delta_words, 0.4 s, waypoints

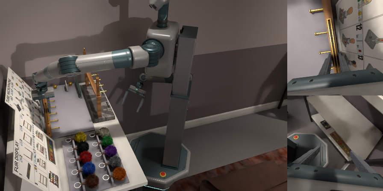R -52 1187 1649, -36 80 -47, -89 -14 44, 128. L -584 1025 1335, 0 100 0, -93 0 -36, 28. Base. Camera 1828, 3 54 84, 100 -5 0

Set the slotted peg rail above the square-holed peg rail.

R right 0 tipaway 0 L right 28 up 111 away 21 close 28 B500500500
